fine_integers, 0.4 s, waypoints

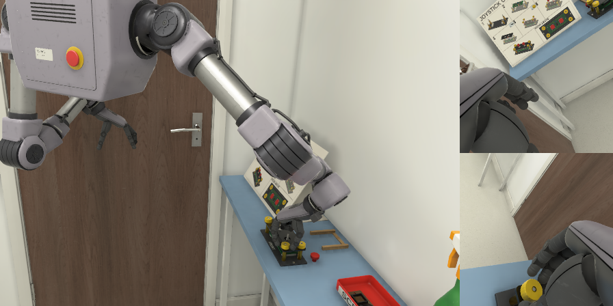R 251 -468 866, 1 0 -100, 13 99 1, 30, tips 15 25 124, 22 69 125, 5 70 125, -11 40 66, -27 38 59. L 320 190 1019, 0 0 -100, -70 72 0, 96, tips 15 12 123, 26 -105 124, 5 -106 125, -16 -106 122, -40 -102 103. Base. Camera -721 -684 1484, 87 37 -34, 41 -91 6
25123,-46814,86616,2048,31301,78,2984,1527,2466,12387,2248,6939,12544,500,6962,12539,-1130,4001,6569,-2711,3788,5914,31986,18953,101862,11805,-29097,49,9600,1503,1200,12308,2592,-10544,12443,500,-10620,12530,-1612,-10638,12167,-3972,-10203,10318,0,0,0

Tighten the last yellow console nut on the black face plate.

25141,-46818,86645,2091,31355,70,2473,1527,2716,12487,2248,6539,12544,500,6562,12539,-1139,4000,6578,-2714,3787,5922,31985,18953,101856,11805,-29092,56,9600,1500,1195,12309,2592,-10541,12444,500,-10617,12531,-1612,-10637,12167,-3972,-10202,10319,-4,-10,1
